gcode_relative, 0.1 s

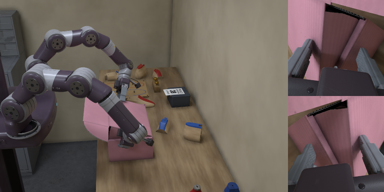R 460 -144 140, -19 79 -58, 25 61 75, 80. L 459 150 139, -19 -79 -58, -25 61 -75, 80. Base. Camera 421 -1293 949, 10 88 -47, 99 -11 0

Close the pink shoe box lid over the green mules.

T1 G91 G1 X-0.2 Y-0.3 Z0.1 A0.0 B0.0 C0.0 S80.0
T2 G91 G1 X0.0 Y0.0 Z0.0 A0.0 B0.0 C0.0 S80.0
